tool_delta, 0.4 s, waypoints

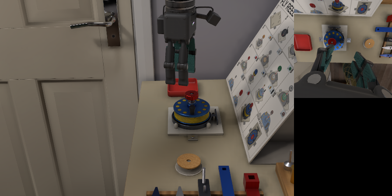R 58 381 818, 0 100 0, -32 0 -95, 61. Camera 548, -3 48 88, 100 6 0

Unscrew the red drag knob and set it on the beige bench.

R511457526501500521500
